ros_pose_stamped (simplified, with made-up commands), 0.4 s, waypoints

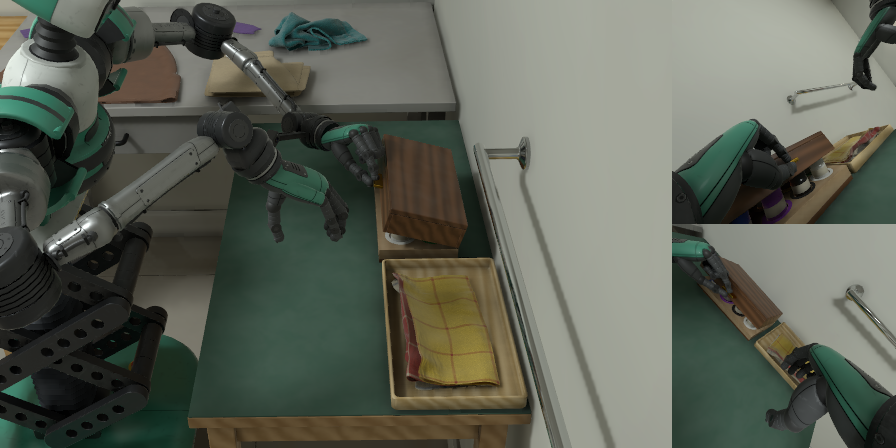R 505 -251 164, 0 0 -100, 97 25 0, 63, tips 15 8 124, 21 86 125, 4 86 125, -13 87 122, -27 89 109. L 618 4 96, 49 -70 -52, -46 30 -83, 0, tips 20 -39 124, 17 -54 125, 7 -45 63, -10 -43 56, -22 -42 51. Base. Camera 560 -1279 898, -1 82 -58, 100 -1 -2
right_pose: {position: {x: 0.5048, y: -0.2515, z: 0.1637}, orientation: {x: 0.611, y: 0.791, z: -0.001, w: 0.002}}
right_gripper: {position: 0.0627}
right_thumb: {thumb_x: 0.0146, thumb_y: 0.0080, thumb_z: 0.1243}
right_index: {index_x: 0.0215, index_y: 0.0857, index_z: 0.1250}
right_middle: {middle_x: 0.0041, middle_y: 0.0858, middle_z: 0.1250}
right_ring: {ring_x: -0.0128, ring_y: 0.0866, ring_z: 0.1215}
right_little: {little_x: -0.0271, little_y: 0.0887, little_z: 0.1094}
left_pose: {position: {x: 0.6182, y: 0.0039, z: 0.0965}, orientation: {x: -0.347, y: 0.800, z: -0.480, w: 0.096}}
left_gripper: {position: 0.0000}
left_thumb: {thumb_x: 0.0199, thumb_y: -0.0390, thumb_z: 0.1243}
left_index: {index_x: 0.0169, index_y: -0.0543, index_z: 0.1248}
left_middle: {middle_x: 0.0065, middle_y: -0.0452, middle_z: 0.0631}
left_ring: {ring_x: -0.0100, ring_y: -0.0432, ring_z: 0.0562}
left_little: {little_x: -0.0219, little_y: -0.0416, little_z: 0.0511}
base: {forward: 0.0000, left: 0.0000, turn_left: 0.000}

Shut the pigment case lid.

right_pose: {position: {x: 0.5061, y: -0.2510, z: 0.1626}, orientation: {x: 0.611, y: 0.791, z: 0.004, w: 0.006}}
right_gripper: {position: 0.0620}
right_thumb: {thumb_x: 0.0147, thumb_y: 0.0084, thumb_z: 0.1242}
right_index: {index_x: 0.0215, index_y: 0.0859, index_z: 0.1250}
right_middle: {middle_x: 0.0041, middle_y: 0.0860, middle_z: 0.1250}
right_ring: {ring_x: -0.0128, ring_y: 0.0871, ring_z: 0.1215}
right_little: {little_x: -0.0270, little_y: 0.0887, little_z: 0.1095}
left_pose: {position: {x: 0.6169, y: 0.0064, z: 0.0760}, orientation: {x: -0.327, y: 0.812, z: -0.469, w: 0.116}}
left_thumb: {thumb_x: 0.0119, thumb_y: -0.0460, thumb_z: 0.1213}
left_index: {index_x: 0.0176, index_y: -0.0479, index_z: 0.1227}
left_middle: {middle_x: 0.0065, middle_y: -0.0452, middle_z: 0.0636}
left_ring: {ring_x: -0.0101, ring_y: -0.0432, ring_z: 0.0563}
left_little: {little_x: -0.0213, little_y: -0.0409, little_z: 0.0524}
base: {forward: -0.0003, left: -0.0004, turn_left: 0.000}
